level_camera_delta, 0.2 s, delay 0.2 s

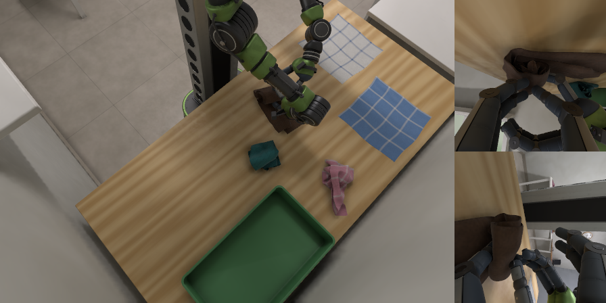R 166 898 560, -53 31 79, -17 -95 25, 86, tips 0 -56 145, 12 48 147, -12 48 146. L 199 911 568, -71 59 -39, 48 0 -88, 4, tips 0 11 146, 12 -10 147, -12 -10 147. Base. Camera 1750, 1 94 33, 100 -1 0

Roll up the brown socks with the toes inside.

R509499486491500494494t500506501i500501500m500500500 L500500500500500500501t500501500i500500500m500500500 B500500500
